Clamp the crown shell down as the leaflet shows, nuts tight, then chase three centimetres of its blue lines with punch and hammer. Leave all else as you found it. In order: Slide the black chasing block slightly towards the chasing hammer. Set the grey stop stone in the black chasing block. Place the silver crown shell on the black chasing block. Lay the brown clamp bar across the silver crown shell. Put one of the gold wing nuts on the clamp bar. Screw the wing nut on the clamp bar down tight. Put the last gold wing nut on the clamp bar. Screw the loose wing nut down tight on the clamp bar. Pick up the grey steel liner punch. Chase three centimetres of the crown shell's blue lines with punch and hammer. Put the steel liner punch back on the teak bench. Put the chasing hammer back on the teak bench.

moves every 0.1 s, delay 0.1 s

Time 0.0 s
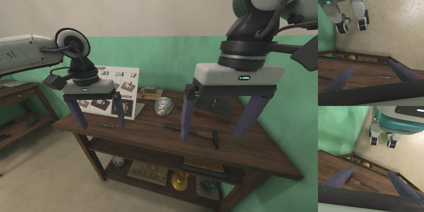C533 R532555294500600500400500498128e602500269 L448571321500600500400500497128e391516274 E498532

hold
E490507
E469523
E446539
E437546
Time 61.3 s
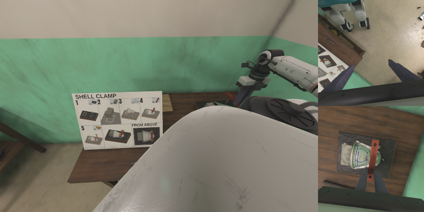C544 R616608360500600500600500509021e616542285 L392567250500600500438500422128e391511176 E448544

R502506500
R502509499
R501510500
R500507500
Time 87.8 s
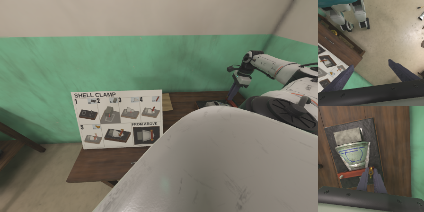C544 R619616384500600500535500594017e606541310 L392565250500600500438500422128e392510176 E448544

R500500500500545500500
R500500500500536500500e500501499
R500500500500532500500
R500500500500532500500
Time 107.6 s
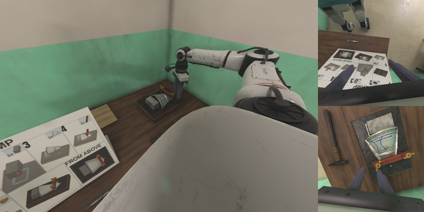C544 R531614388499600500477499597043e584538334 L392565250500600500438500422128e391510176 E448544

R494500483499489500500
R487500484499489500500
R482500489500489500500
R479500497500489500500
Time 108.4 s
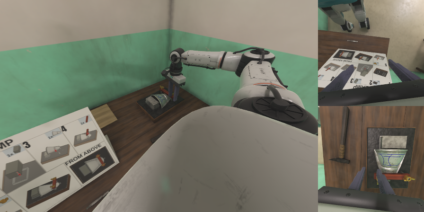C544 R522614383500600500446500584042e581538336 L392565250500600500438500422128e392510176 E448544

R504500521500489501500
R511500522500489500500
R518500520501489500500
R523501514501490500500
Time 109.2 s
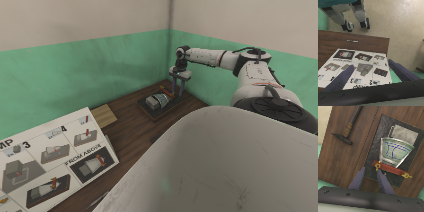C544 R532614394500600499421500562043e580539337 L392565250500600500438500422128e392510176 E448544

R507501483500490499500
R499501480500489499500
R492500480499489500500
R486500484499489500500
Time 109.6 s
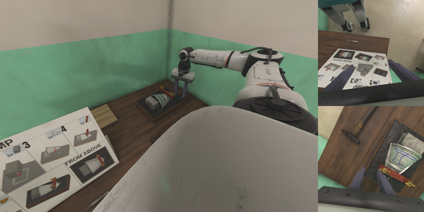C544 R535614388500600501413500549043e585537333 L392565250500600500438500422128e391510176 E448544

R483500491499489500500
R484500498499489500500
R488500505500490500500
R489500512500489501500
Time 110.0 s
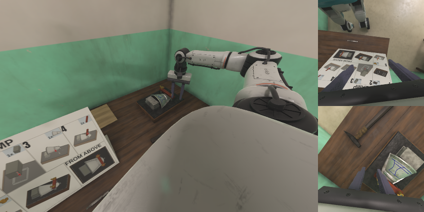C544 R529614384501600500406501533042e584538334 L392565250500600500438500422128e391510176 E448544

R489500518500489501500
R494500524500489500500
R501500527500489500500e484499509 Le500501500
R508500525501490501500
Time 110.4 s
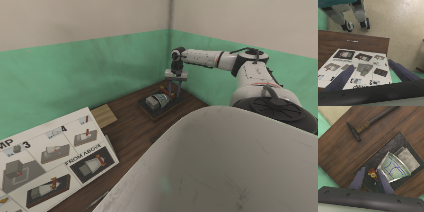C544 R525614391500600499401501517043e577539338 L392565250500600500438500422128e392510176 E448544

R511499519501491500500
R500500506500494499500
R485500495
R486500486501500500500
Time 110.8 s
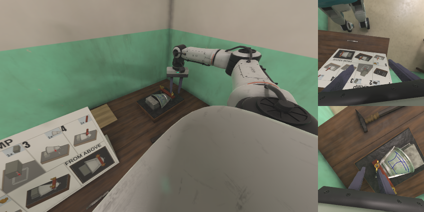C544 R527614399500600499400500504043e573539340 L392565250500600500438500422128e391510176 E448544

R495500483
R500500489
R500500496
hold
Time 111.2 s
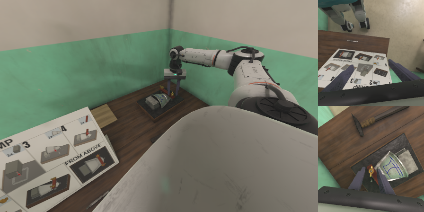C544 R524614393500600500400500504043e575539339 L392565250500600500438500422128e391510176 E448544

hold
R501502500
R500504500
R500504500
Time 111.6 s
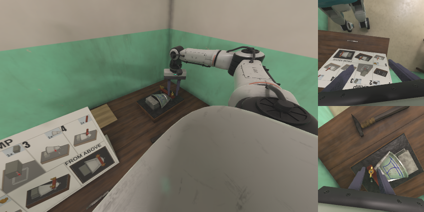C544 R524614393500600500400500504043e576539339 L392565250500600500438500422128e392510176 E448544

R500504500
hold
hold
R500500501500500500460
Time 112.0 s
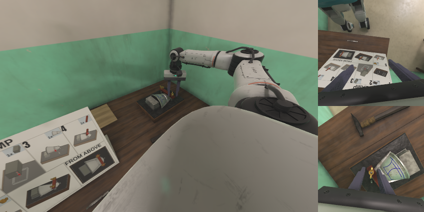C544 R524616393500600500400500504043e575539339 L392565250500600500438500422128e392510176 E448544

R500500501500500500460
R500500500500500500460
R500500500500500500469
hold
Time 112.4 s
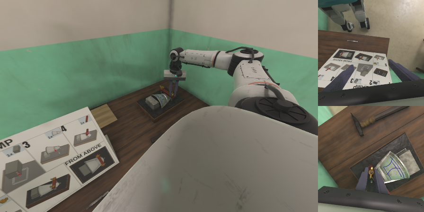C544 R524616393500600500400500504017e575539339 L392565250500600500438500422128e392510176 E448544

hold
R501500500500504500500
R501500500500523500500
R501500500500544500500
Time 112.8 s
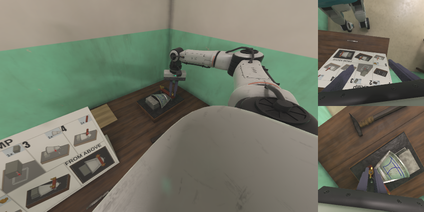C544 R524616393500600500401500511017e575539339 L392565250500600500438500422128e392510176 E448544

R501500500500553500500
R501500500500555500500
R501500500500555500500
R501500500500554500500
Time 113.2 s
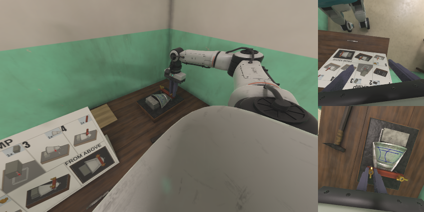C544 R524616393500600500439500579017e575539339 L392565250500600500438500422128e392510176 E448544

R500500500500554500500
R500500500500553500500
R501499500500545500500
R500499500500537500500e501497500
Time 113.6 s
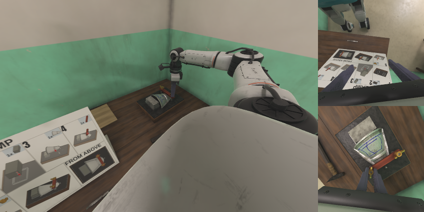C544 R524616393500600500514500599017e575539339 L392565250500600500438500422128e392510176 E448544

R499499500500533500500
R499500500500532500500
R499500501501532501500
R499500501501532501500
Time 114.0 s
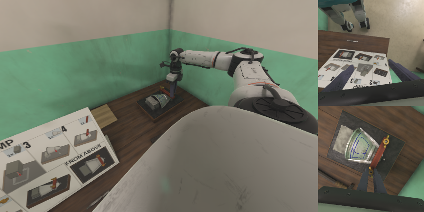C544 R524616393500600500560500580016e575539339 L392566250500600500438500422128e391511176 E448544

R499500501500532500500 L500500500
R499500501500531500500
R500500501501525500500
R500500501501517500500
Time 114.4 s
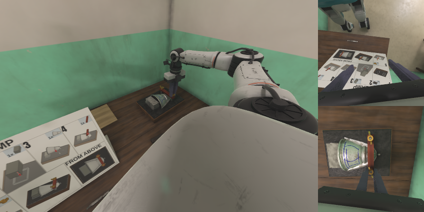C544 R524616393500600500589500546018e576540339 L392566250500600500438500422128e391511176 E448544

R500500500500499500500
hold
hold
hold
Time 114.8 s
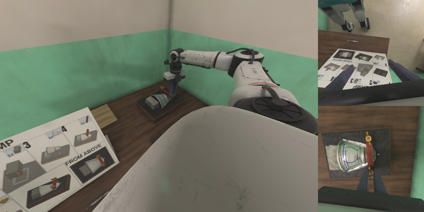C544 R524616393499600500589501545016e576540339 L392566250500600500438500422128e391511176 E448544

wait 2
E514500
E541500
E573500
E594500
E596500
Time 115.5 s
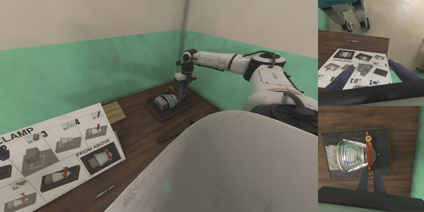C544 R547616387499600500595501532016e591540326 L397566265500600500427500432128e385511192 E456544

E576500
E545500
hold
hold
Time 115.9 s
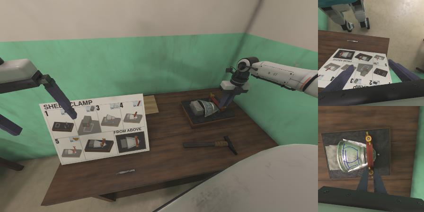C544 R600616360500600500600500497016e620540288 L417566298500600500408500461128e380511233 E477544

hold
hold
hold
hold
R500500499500501500527 L508510497500493500460
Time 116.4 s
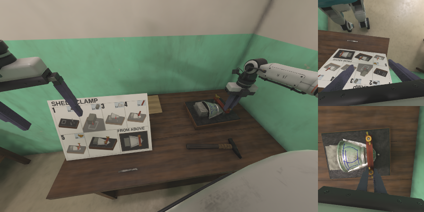C544 R603616358500600500600501495016e622540285 L418566300500600500407500463128e381511236 E478544

R500498499 L517521494500486500460
R500490499 L525529491500480500460
R500480499500502500500 L529534489500476500500
R498476495500506500500 L532538488500474500460
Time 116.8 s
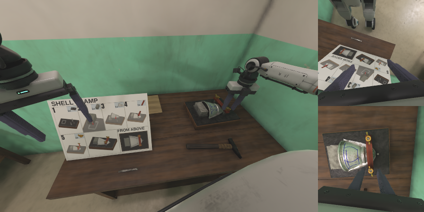C544 R604613358500600500600500494043e622539285 L427576297500600500418500442109e381512237 E478544

R496477489500511500517 L533539489500473499460e506505512
R495483480499518500500 L534539489500472499460
R493491472499525500500 L534539488500472499475
R491501466500531500500 L533539488501472499500
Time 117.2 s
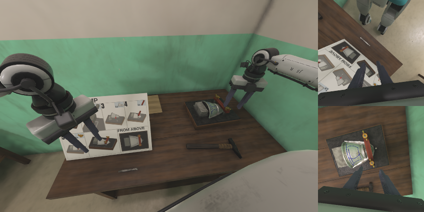C544 R602604351500600500596500472060e625538280 L441593291500600500449499414034e384515243 E478544

R490509463500534500500 L532539488500472500500
R490516461499535501500 L532540489500473500500
R490521461499535501500 L531540491501475499500
R490525461499535501500 L525540492501479499500e518517521
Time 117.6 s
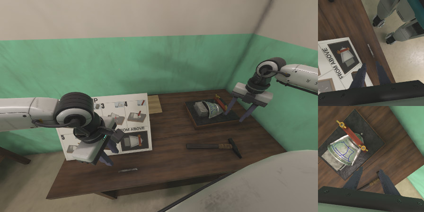C544 R597609334500600501570500428060e630536268 L456611286499600500488500401034e391520253 E478544

R490527461499535501500e506497477 L519538493500484499500e515517517
R490527462499534501500e505498479 L512532496500489499500
R491525465500533500500e503497483 L506525498500494500500
R492521470499528500500 L502514499
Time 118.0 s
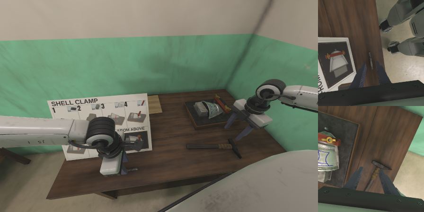C544 R592621317500600500524500403060e633534258 L463627283500600500510500400034e398528261 E478544

R494516477499521501500
R497509487500512500500
R499503496500504500500
hold
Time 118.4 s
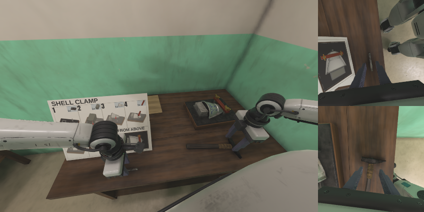C544 R590627309500600500498500400060e633533253 L463629283500600500511500401034e399530262 E478544

hold
hold
R500505500 L499507501
R500511501 L499514501
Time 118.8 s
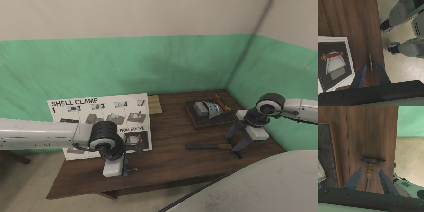C544 R590627309500600500498500400060e633533253 L463629283500600500511500401034e399530262 E478544

R499516501 L500518500500499500500
R500518501 L499518500
R500517500 L499515500
R500515500 L500511500
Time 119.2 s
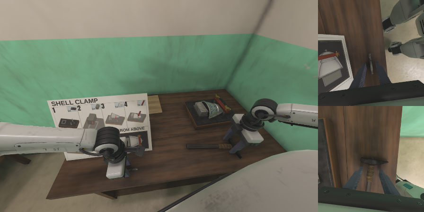C544 R590635310500600500498500400060e633533257 L463637284500600500511500401034e399535263 E478544

R500511500 L500506500
R500507500
R500504500
hold
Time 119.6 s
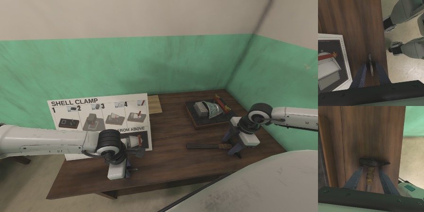C544 R590639309500600500498500400060e632534259 L463639284500600500512500401034e400537263 E478544

hold
R500500500500500500460 L500500500500500500465
R500499500500500500460
R500500500500500500460
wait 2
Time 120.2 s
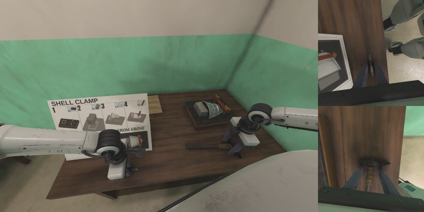C544 R590639310500600500498500400057e632534260 L463639284500600500511500401014e400537263 E478544

R500500500500500500460
R500500500500500500476
hold
hold
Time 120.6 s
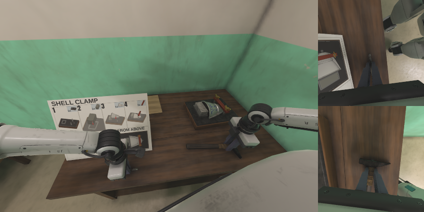C544 R590639310500600500498500400016e632534260 L463639284500600500511500401007e400537263 E478544

hold
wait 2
R500492500 L500492500
R500485500 L500485500
R500484500 L500485500
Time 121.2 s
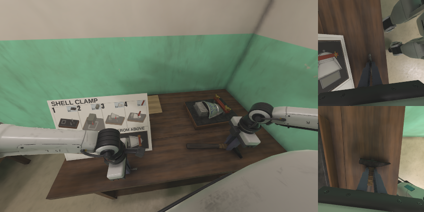C544 R590637309500600500498500400016e632534259 L463637283500600500511500401007e399536263 E478544

R500486500 L500488500
L500495500
R500499500 L500501500
L500503500
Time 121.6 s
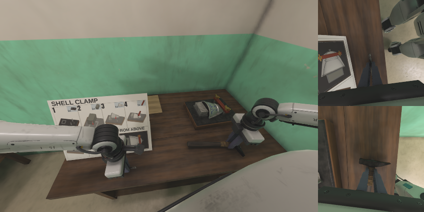C544 R590633309499600500498500400016e633533256 L463633284500600500511500401007e399533263 E478544

hold
R500500500
hold
B500500499
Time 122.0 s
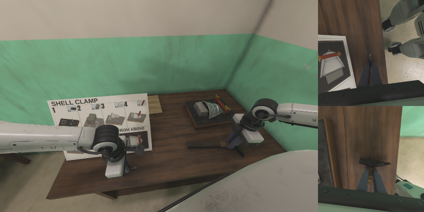C544 R590633309499600500498500400016e633533257 L463634284500600500511500401007e399534263 E478544

B500500493
B500500482
B500500469
R501499499 B500500456
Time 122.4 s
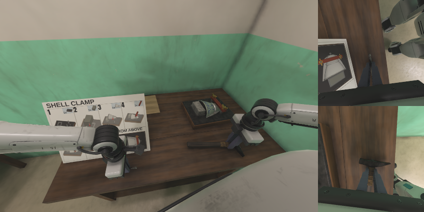C544 R590633309500600500498500400016e632533258 L463634284500600500511500401007e398534261 E478544

B500500446
L501500500 B500500438
B500500432
B500500428
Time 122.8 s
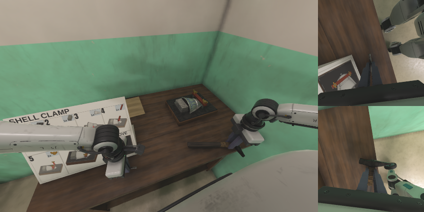C544 R590633309500600500498500400016e631533260 L463634284500600500511500401007e398534260 E478544

R500499499 B500500427
B500500428
B500500431
B500500437
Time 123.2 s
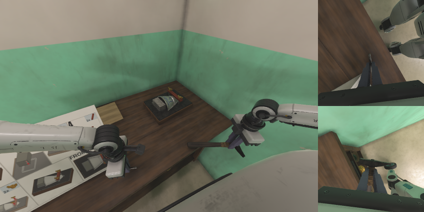C544 R590633309499600500498500400016e631533260 L463634284500600500511500401007e398534260 E478544

B500500445
B500500455
R499499501 B500500466
L499500500 B500500479
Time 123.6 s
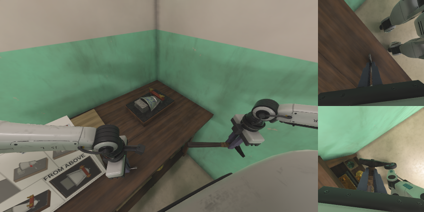C544 R590633309499600500498500400016e632533258 L463634284500600500512500401007e398534262 E478544

hold
R499498501
hold
R500499500
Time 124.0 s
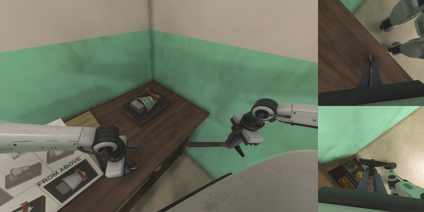C544 R590633310499600500498500400016e633533257 L463634284500600500511500401007e399534263 E478544

hold
hold
hold
R498496501500494500500 L502494511503498497500
R496494503500488500500 L504488523506496493500
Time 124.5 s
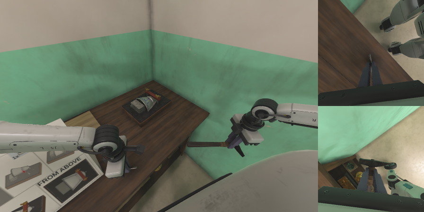C544 R590633309499600500499500400016e633533257 L463634284500600500512500401007e399534263 E478544

R494494504500482500500 L506483535508494489500
R493494505500477500500 L508481544511492487500
R492495506500475500500 L509480550513491485500
R492496506500473500500 L510480553513490484500
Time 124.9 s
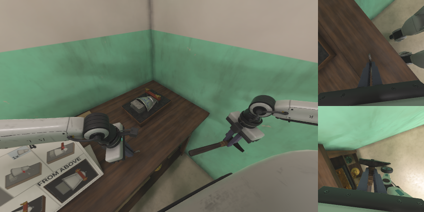C544 R587631311499600500529500404016e632533259 L467626301517597515523511403007e394533259 E478544

R492496506500473500500 L510480554514490484500e491508492
R491496506500473500500 L509479555514490484500e494508494
R491496506500472500500 L509477554514491483500e495512495
R492496506500472500500 L508477554514490483500e499516498
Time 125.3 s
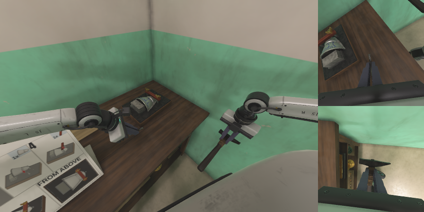C544 R584630314500600499566500425016e631534263 L471617325536586537541521411007e390537256 E478544

R492495506501473500500e498504508 L508478554514490484500e502517501
R492496507501473500500 L508477555515490484500e506519504
R492496506500473500500 L508477554514490483500e508521505
R492495506500473500500 L507476554514490483500
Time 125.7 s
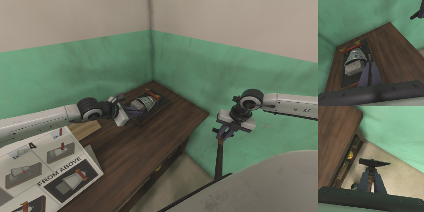C544 R580628317500600500591500460016e630536266 L475607349548565559560525424007e391544256 E478544

R491496506500472500500 L507477554515490484500
R491496506500472500500 L507480552514490484500
R491496506500473500500 L505489546512491485500
R490495508501473500500 L504498538511492488500
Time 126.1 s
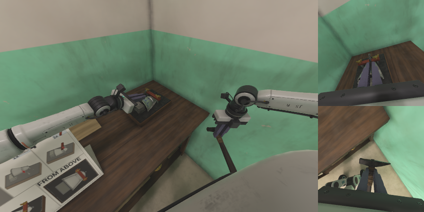C544 R576627320500600499600500502016e629537270 L478598372551540576576522438007e399556260 E478544

R486493511504473500500 L503507526508494492500
R482491514507474500500 L502513515504496495500
R477488519509475500500 L501509507
R473486523511476500500 L501502502501500499500
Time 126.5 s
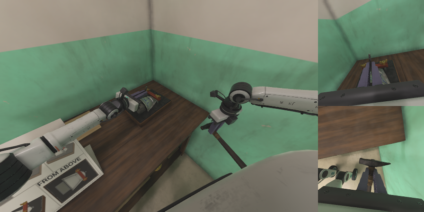C544 R569624325499600507591498542016e627538275 L479601382549527583582519446007e409569261 E478544

R470484525513476500500
R468484525514476500500
R468484525514477501500
R468483526514476501500
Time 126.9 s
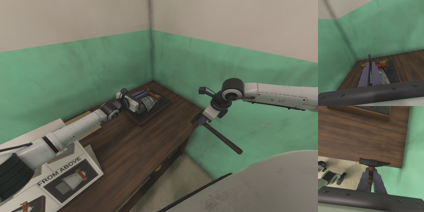C544 R556617337494597525569486571016e624540281 L479601382549526583582518446007e410569262 E478544

R468483525514476501500
R467483524514476501500
R467483524515476501500
R468483524514477501500e494500509
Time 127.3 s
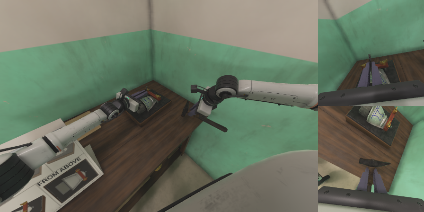C544 R542610348481589541539469587016e621541285 L479601382549526583582518446007e410569262 E478544

R468484523514477501500e493497510
R467483523514476500500e493498510
R467483522514476500500e492502510
R467483521514476501500
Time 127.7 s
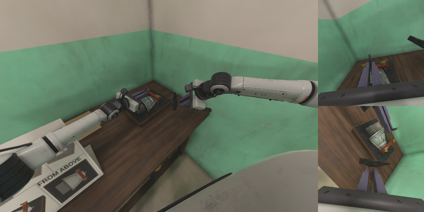C544 R527603359464580548507450587016e618541290 L479601382549526583582518446007e410569262 E478544

R467482521514476501500
R467482521514476501500
R468483521514477501500
R470484519513479501500
